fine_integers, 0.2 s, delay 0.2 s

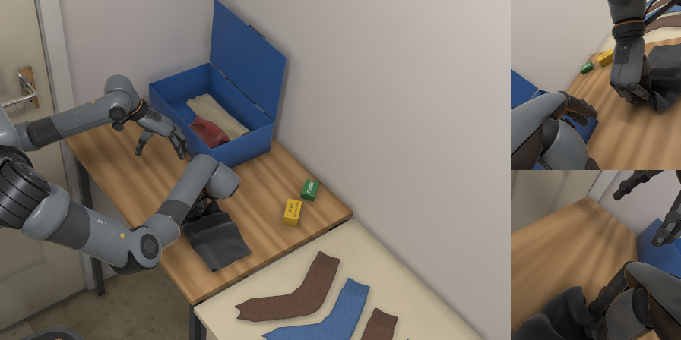R 565 -27 819, 1 0 -100, 1 100 0, 0, tips 15 36 123, 24 49 124, 6 50 125, -13 47 121. L 536 125 922, -1 -1 -100, -87 50 1, 96, tips 17 13 121, 29 -106 123, 6 -107 125, -18 -107 121. Base. Camera -67 -1134 2242, 42 57 -70, 84 -54 7
56545,-2657,81862,196,31361,-45,0,1523,3575,12321,2361,4871,12435,560,5026,12468,-1260,4739,12096,53596,12474,92165,15662,-27096,11,9600,1713,1322,12132,2906,-10595,12333,560,-10716,12473,-1801,-10724,12092,0,0,0

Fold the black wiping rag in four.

56523,-2831,83631,214,31359,33,0,2036,6515,11068,2184,3233,11699,560,4111,11943,-1303,4718,12092,53628,12437,92176,15660,-27095,5,9600,1701,1321,12130,2943,-10577,12294,560,-10665,12424,-1836,-10642,12114,6,0,-1
